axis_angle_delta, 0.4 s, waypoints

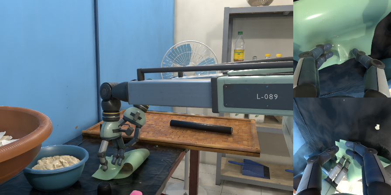R 715 -109 46, 32 46 -82, -81 -32 -50, 15, tips 0 -17 145, 12 16 146, -12 16 146. L 689 19 21, -3 11 -99, 11 99 10, 49, tips 0 34 146, 12 -33 147, -12 -30 146. Camera 256 807 415, 35 -92 -18, -93 -36 0

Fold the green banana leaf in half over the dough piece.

right position: -0.4 0.0 0.2; gripper: 1.6; thumb: 0.0 0.0 0.0; index: 0.0 0.0 0.0; middle: 0.0 0.0 0.0
left position: 0.3 0.2 -0.5; rotation: 0.20 -0.12 -0.97 7.1; gripper: 5.1; thumb: 0.0 0.0 0.0; index: 0.0 -0.3 0.0; middle: 0.0 -0.3 0.1
